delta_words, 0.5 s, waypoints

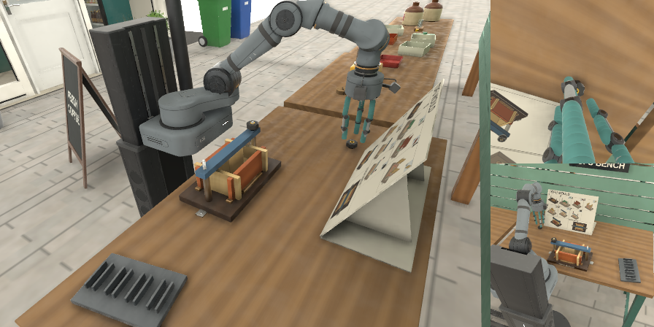R 335 494 874, 0 100 0, -55 0 83, 50. Base. Camera 546, -2 56 83, 100 4 0

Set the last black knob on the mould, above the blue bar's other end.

R left 2 down 34 away 7 ccw 1
